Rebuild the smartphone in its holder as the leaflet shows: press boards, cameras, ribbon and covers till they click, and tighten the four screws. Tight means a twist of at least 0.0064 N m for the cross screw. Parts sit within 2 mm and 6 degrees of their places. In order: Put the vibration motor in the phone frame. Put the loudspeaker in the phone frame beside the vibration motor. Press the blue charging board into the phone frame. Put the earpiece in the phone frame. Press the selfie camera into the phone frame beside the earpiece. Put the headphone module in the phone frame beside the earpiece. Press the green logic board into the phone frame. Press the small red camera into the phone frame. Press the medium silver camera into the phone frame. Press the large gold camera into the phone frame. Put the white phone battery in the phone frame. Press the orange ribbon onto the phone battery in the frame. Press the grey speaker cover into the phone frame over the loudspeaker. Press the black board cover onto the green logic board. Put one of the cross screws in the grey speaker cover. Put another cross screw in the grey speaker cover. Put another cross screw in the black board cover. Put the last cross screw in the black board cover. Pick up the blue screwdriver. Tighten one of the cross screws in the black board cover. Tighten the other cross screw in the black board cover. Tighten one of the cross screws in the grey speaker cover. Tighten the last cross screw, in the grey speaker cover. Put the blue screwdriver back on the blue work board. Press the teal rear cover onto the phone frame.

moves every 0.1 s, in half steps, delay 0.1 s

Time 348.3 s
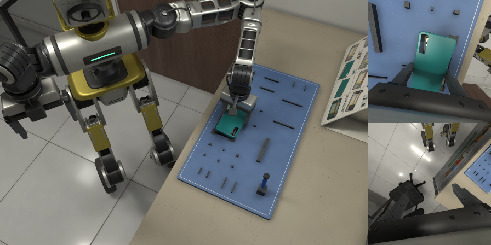C556 R413668365500600500592500540110e348631390 L536752427500600500414500552077e548689496

L506506513500490500500
L503504507500496500497
L502502502500500500497
L500500500500500500497
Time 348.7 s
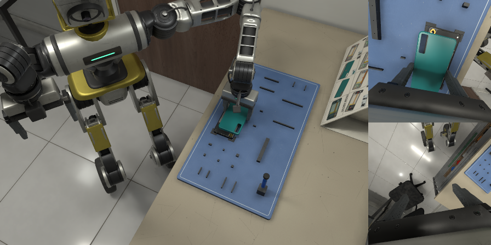C556 R413668365500600500592500540110e348631390 L537753430500600500411500545077e546687500

L500500498500500500497
L500500498500500500497
L500500500500500500497
L500500500500500500497
L500500500500500500497
L500500500500500500497
L500500500500500500497
L500500500500500500497
L496500499500500500497
L481500492500500500497
L468502488
